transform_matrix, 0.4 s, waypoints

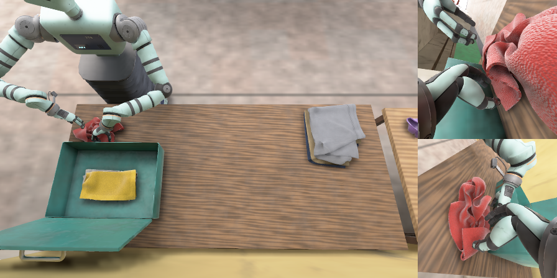R 475 -78 87, 13 -4 -99, 31 95 0, 53, tips 12 7 104, 18 72 105, 3 72 105. L 547 50 35, 37 0 -93, -15 99 -6, 37, tips 13 -14 104, 18 -64 105, 3 -64 105. Base. Camera 918 607 1135, -33 -1 -94, -1 100 -1
right matrix: -0.942 0.306 0.134 0.475 0.304 0.952 -0.039 -0.078 -0.139 0.004 -0.990 0.087; gripper: 0.053; thumb: 0.012 0.007 0.104; index: 0.018 0.072 0.105; middle: 0.003 0.072 0.105
left matrix: -0.915 -0.148 0.375 0.547 -0.160 0.987 0.000 0.050 -0.370 -0.060 -0.927 0.035; gripper: 0.037; thumb: 0.013 -0.014 0.104; index: 0.018 -0.064 0.105; middle: 0.003 -0.064 0.105
base: 0.000 0.000 0.000

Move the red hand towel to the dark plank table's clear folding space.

right matrix: -0.942 0.307 0.134 0.475 0.304 0.952 -0.039 -0.078 -0.139 0.004 -0.990 0.087; thumb: 0.012 0.006 0.104
left matrix: -0.915 -0.149 0.375 0.548 -0.160 0.987 0.001 0.050 -0.370 -0.059 -0.927 0.019; gripper: 0.038
